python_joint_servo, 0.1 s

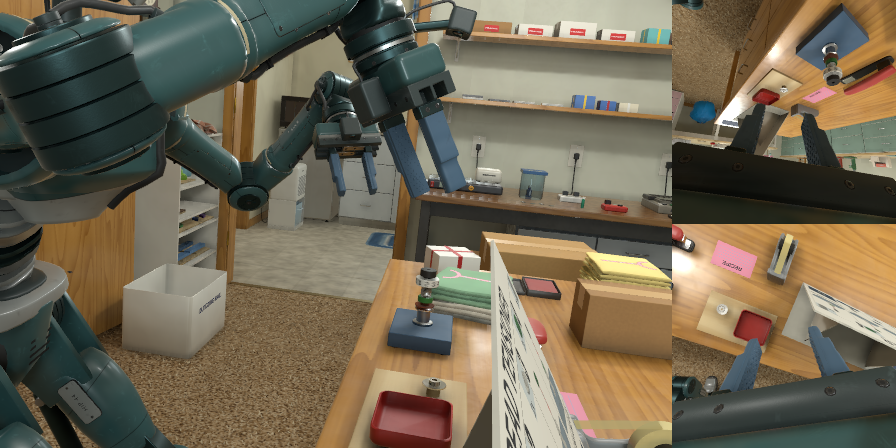R joints 94 54 -67 108 -103 100 25, 504 -262 310, 45 -5 -89, 37 -90 24, 56. L joints 42 42 -15 117 -95 97 -27, 444 173 240, 25 -61 -75, 96 26 10, 44. Torso joints 332. Base. Camera 409 -873 380, 1 98 -19, 100 1 9
right.servo_j([1.637, 0.945, -1.161, 1.890, -1.800, 1.752, 0.430])
right.gripper.move(0.056)
left.servo_j([0.733, 0.725, -0.254, 2.039, -1.658, 1.697, -0.468])
left.gripper.move(0.044)
torso.move(0.332)
base.move(0.000, 0.000, 0.000)

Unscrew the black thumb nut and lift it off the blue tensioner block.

right.servo_j([1.579, 0.922, -1.144, 2.007, -1.797, 1.664, 0.546])
left.servo_j([0.913, 0.680, -0.481, 1.898, -1.746, 1.745, -0.447])
